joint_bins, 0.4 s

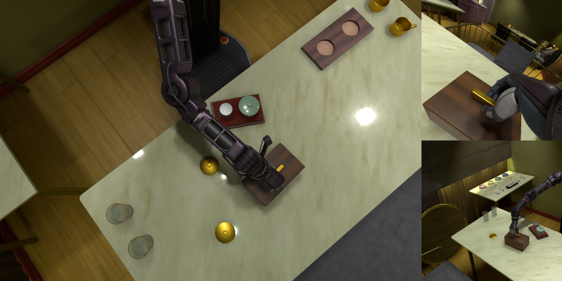R joints 54 32 -46 53 67 -51 1, 652 -221 121, -3 25 -97, 99 14 0, 18, tips 13 25 104, 18 55 105, 3 55 105, -11 56 102, -24 58 91. Torso joints 668. Base. Camera 581 -416 1043, -15 11 -98, 62 78 -1

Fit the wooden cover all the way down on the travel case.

128 128 128 128 128 128 128 32 127 131 128 128 125 128 128 125 128 128 124 128 129 123 128 128 128 128 128
